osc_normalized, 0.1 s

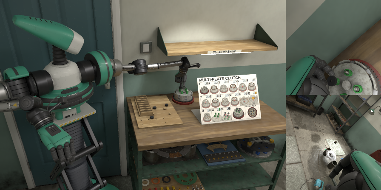R 485 -202 278, 13 2 -99, 97 21 13, 5, tips 15 32 125, 16 61 126, 7 43 74, -10 40 66, -21 39 59. L 125 852 113, 16 -13 -98, 80 -56 20, 30, tips 15 -18 125, 15 -81 126, 7 -44 74, -10 -40 66, -21 -39 60. Base. Camera 1076 -389 801, -67 59 -44, 66 75 0

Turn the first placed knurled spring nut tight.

[0.000, 0.000, 0.000, 0.000, 0.000, 0.000, 0.89, 0.000, 0.000, 0.000, 0.000, 0.000, 0.000, 0.000, 0.000, 0.000, 0.000, 0.000, 0.000, 0.000, 0.000, 0.000, 0.026, -0.009, 0.000, 0.000, 0.000, 0.000, 0.46, 0.000, 0.000, 0.000, -0.002, 0.010, 0.000, 0.000, 0.000, 0.000, 0.000, 0.000, 0.000, 0.000, 0.000, 0.000, 0.000, 0.000, 0.000]
